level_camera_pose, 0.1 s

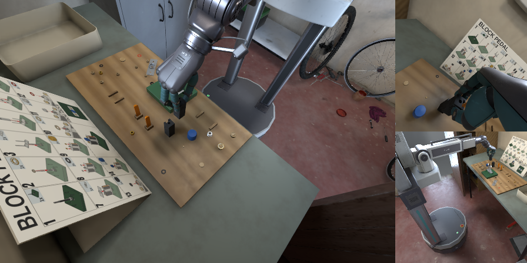R -8 366 293, 0 100 -1, -71 0 -70, 18, tips 15 29 122, 24 63 123, 6 63 123, -8 29 65, -17 31 57. Base. Camera 1325, 9 86 50, 99 -11 0
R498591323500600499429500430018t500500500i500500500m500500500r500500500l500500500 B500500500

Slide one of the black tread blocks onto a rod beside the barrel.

R495584333500600500429500430004t501510497i500495499m500495498l501500501
